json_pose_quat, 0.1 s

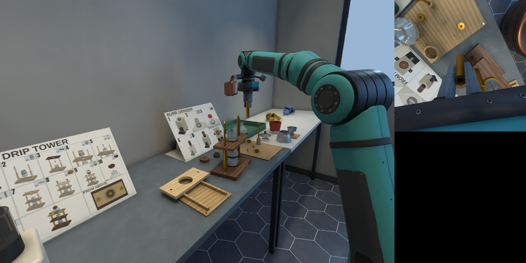R 571 -541 286, 0 -1 -100, -85 53 0, 16. Camera 263 397 443, 54 -79 -29, -83 -55 -6
{"arm": {"position": [0.571, -0.541, 0.286], "rotation": [0.003, 0.484, -0.875, 0.002], "gripper": 0.016}}

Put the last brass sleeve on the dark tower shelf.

{"arm": {"position": [0.574, -0.482, 0.332], "rotation": [0.003, 0.490, -0.872, 0.001], "gripper": 0.008}}
